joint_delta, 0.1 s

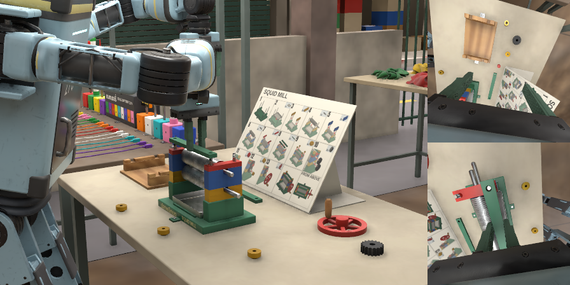R joints 92 20 -88 106 -99 92 147, 388 -33 190, 0 0 -100, -88 -48 0, 21. L joints 132 68 -112 113 103 -92 -18, 398 360 319, -1 0 -100, 88 48 -1, 106. Torso joints 502. Base. Camera 421 -1522 544, 1 97 -23, 100 -1 -2

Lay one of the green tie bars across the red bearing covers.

R489501495497489491497479 B500500500
